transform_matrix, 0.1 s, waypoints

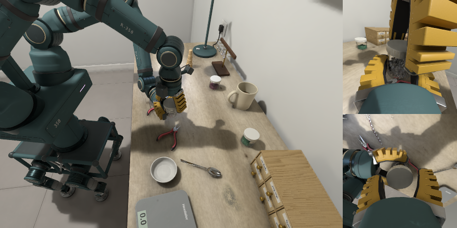R 619 -50 139, 0 0 -100, 84 -54 0, 66. L 621 -51 94, 63 -78 -3, -78 -63 0, 47. Camera 664 -483 565, -6 67 -74, 99 10 1
right matrix: 0.539 0.842 0.001 0.619 0.842 -0.539 0.000 -0.050 0.001 0.001 -1.000 0.139; gripper: 0.066
left matrix: 0.021 -0.779 0.626 0.621 -0.027 -0.626 -0.779 -0.051 0.999 -0.001 -0.034 0.094; gripper: 0.047

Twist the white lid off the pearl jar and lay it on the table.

right matrix: 0.540 0.841 0.008 0.620 0.841 -0.540 0.010 -0.049 0.013 0.001 -1.000 0.138; gripper: 0.042
left matrix: 0.016 -0.785 0.619 0.622 -0.028 -0.619 -0.785 -0.052 0.999 -0.005 -0.032 0.095; gripper: 0.037
